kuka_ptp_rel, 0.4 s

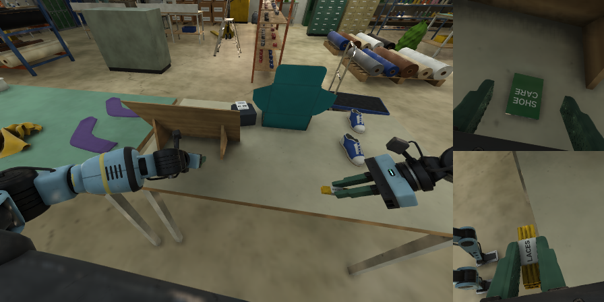R joints 100 70 -83 108 -55 58 -63, 462 -231 172, 3 74 -67, 100 -4 0, 19. L joints 82 47 -79 107 -158 63 72, 602 228 54, 73 -2 -68, -1 -100 1, 76. Torso joints 431. Base. Camera 181 15 544, 70 13 -71, 18 -98 0

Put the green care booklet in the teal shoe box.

R: GRIP(0.0)
L: PTP_REL {A1 -1.86, A2 -3.10, A3 -0.22, A4 -6.68, A5 -2.01, A6 -4.03, A7 -0.37}
